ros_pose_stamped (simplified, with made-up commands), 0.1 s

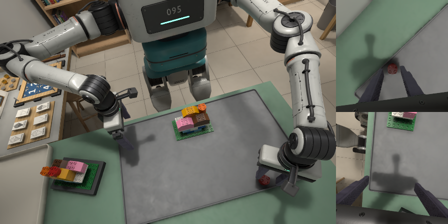R 379 -272 882, 0 0 -100, 100 0 0, 128. L 654 156 835, 6 -4 -100, -56 -83 0, 47. Base. Camera 718 -96 1470, -54 -1 -84, 21 97 -15
right_pose: {position: {x: 0.3794, y: -0.2717, z: 0.8824}, orientation: {x: -0.706, y: -0.708, z: 0.002, w: 0.001}}
right_gripper: {position: 0.1280}
left_pose: {position: {x: 0.6538, y: 0.1563, z: 0.8355}, orientation: {x: 0.956, y: -0.293, z: 0.033, w: 0.009}}
left_gripper: {position: 0.0474}
base: {forward: 0.0000, left: 0.0000, turn_left: 0.000}

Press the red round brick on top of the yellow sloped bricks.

right_pose: {position: {x: 0.3794, y: -0.2717, z: 0.8825}, orientation: {x: -0.706, y: -0.708, z: 0.002, w: 0.000}}
left_pose: {position: {x: 0.6541, y: 0.1562, z: 0.8359}, orientation: {x: 0.955, y: -0.293, z: 0.034, w: 0.008}}
base: {forward: -0.0001, left: 0.0000, turn_left: 0.000}
